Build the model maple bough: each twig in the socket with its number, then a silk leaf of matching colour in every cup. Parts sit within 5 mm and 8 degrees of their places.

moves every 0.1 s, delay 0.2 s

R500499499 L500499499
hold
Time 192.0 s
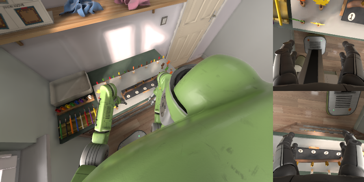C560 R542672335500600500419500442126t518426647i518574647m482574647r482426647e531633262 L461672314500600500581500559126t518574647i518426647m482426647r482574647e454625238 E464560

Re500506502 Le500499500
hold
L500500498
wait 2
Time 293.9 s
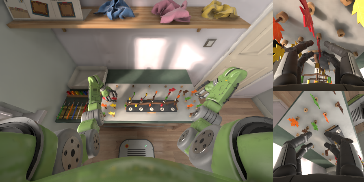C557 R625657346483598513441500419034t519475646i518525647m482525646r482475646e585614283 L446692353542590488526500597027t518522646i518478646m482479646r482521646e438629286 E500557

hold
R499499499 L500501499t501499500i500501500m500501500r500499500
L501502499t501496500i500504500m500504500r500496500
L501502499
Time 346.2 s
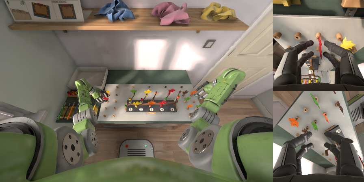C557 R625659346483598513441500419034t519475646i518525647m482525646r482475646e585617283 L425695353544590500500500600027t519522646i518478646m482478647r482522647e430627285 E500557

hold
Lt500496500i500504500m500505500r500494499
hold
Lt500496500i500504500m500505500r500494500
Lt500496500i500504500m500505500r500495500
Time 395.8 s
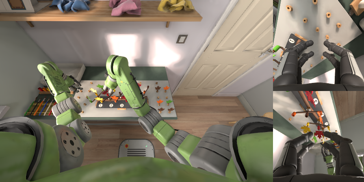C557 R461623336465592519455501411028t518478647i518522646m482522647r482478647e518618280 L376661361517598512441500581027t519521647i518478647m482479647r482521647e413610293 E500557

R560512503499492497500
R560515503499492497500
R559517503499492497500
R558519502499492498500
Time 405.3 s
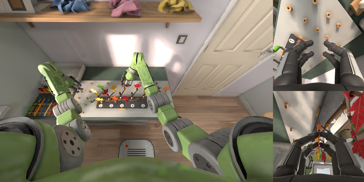C557 R475652365455588485534502406000t518495646i518509646m482507647r482493647e529610302 L376662361517598512441500581027t519521647i518478647m482479647r482521647e413612293 E500557

Rt500497500i500503500m500503500r500497500
Rt500491500i500508500m500508500r500493500
Rt500486500i500513500m500513500r500488500
Rt500488500i500511500
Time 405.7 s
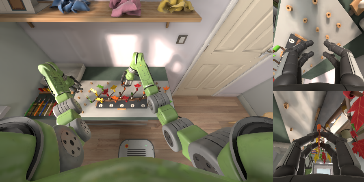C557 R475652365455588485534502406003t518493647i518512646m482509647r482491647e529610302 L376662361517598512441500581027t519521647i518478647m482479647r482521647e413612293 E500557

Ri500505500m500507500
Rt500497500i500500501
Ri500498500
R501495499i500499500
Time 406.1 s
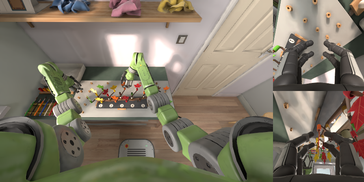C557 R475652365455588485534502406027t518480647i518523646m482521647r482480647e529610302 L376662361517598512441500581027t519521647i518478647m482479647r482521647e413612293 E500557

R501488499
R502479499
R504471500
R511469505500501499500
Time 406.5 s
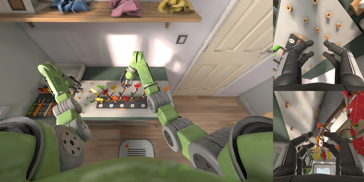C557 R475649365455588486534502406027t518479647i518522646m482521647r482479647e529609302 L376662361517598512441500581027t519521647i518478647m482479647r482521647e413612293 E500557

R523475512500503498500
R536486518500504498500
R546497522500504498500
R551508521500505497500
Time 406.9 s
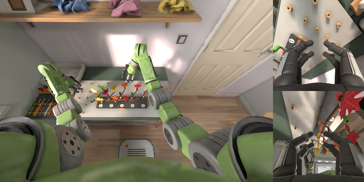C557 R481638369457589487531501405027t518479647i518522646m482521647r482479647e530604305 L376662361517598512441500581027t519521647i518478647m482479647r482521647e413612293 E500557

R552514519500506497500
R552519515500507496500
R552521511500507496500
R551524507501507496500
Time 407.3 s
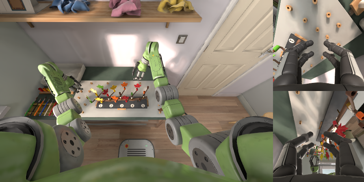C557 R501642377459591490524500403027t518479647i518522646m482521647r482479647e538601308 L376662361517598512441500581027t519521647i518478647m482479647r482521647e412612292 E500557

R551526505501507496500
R550528502501507496500
R550529500501507496500
R549531497501507496500
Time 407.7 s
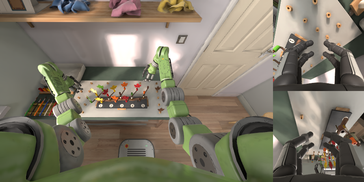C557 R522653381463593494514499401027t518479647i518522646m482521647r482479647e547605308 L376662361517598512441500581027t519521647i518478647m482479647r482521647e412612293 E500557

R547534494500506497500
R543535493501505497500
R539538492501505497500
R531538493501504498500
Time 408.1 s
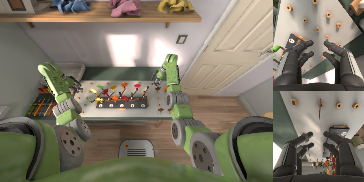C557 R542667380467594498505499400027t518479647i518522646m482521647r482479647e554611305 L376662361517598512441500581027t519521647i518478647m482479647r482521647e412612293 E500557

R518536495
R507530497500501499500
R502523498
R500514498
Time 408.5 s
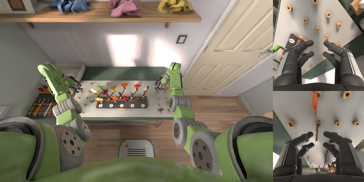C557 R552682378469595500501500400027t518479647i518522646m482521647r482479647e559616302 L376662361517598512441500581027t519521647i518478647m482479647r482521647e412612293 E500557

R500505499
R500500499
hold
hold
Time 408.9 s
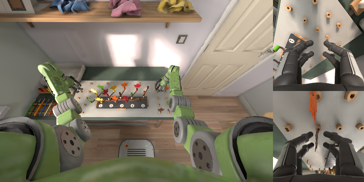C557 R552687378469595500500500400027t518479647i518522646m482521647r482479647e559617302 L376662361517598512441500581027t519521647i518478647m482479647r482521647e412612293 E500557

R501499499t500505500i500495500m500494500r500506500
hold
Rt500505500m500494500r500506500
Rt500505500i500495500m500494499r500506499
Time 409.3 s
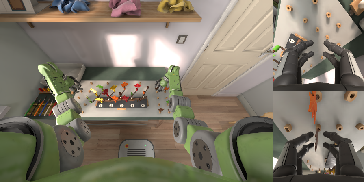C557 R552687378469595500500500400023t518481647i518520646m482519647r482481647e559618303 L376662361517598512441500581027t519521647i518478647m482479647r482521647e412612293 E500557

Rt500505500i500495500m500494499r500506499
Rt500505500i500495500m500494500r500506500
Rt500505500i500495500r500505500
Rt500505500i500495500m500496500r500505500
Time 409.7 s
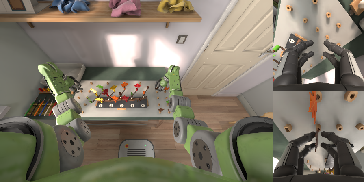C557 R552687378469595500500500400011t518487647i518514647m482512646r482488646e559618302 L376662361517598512441500581027t519521647i518478647m482479647r482521647e412612293 E500557

Rt500505500i500495500m500495500r500505500
Rt500505500i500495500m500495500r500505500
Ri500495500m500499500r500501500
Rt500502499i500496498m500495498r500505498
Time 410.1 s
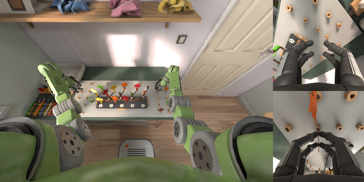C557 R552687378469595500500500400000t518493647i518509647m482508647r482493647e559618302 L376662361517598512441500581027t519521647i518478647m482479647r482521647e412612293 E500557

R501497498t500505497i500491495m500490495r500510495
R501492499t500506496i500490494m500489494r500511494
R501486499i500491496m500490495
R500482499r500510495
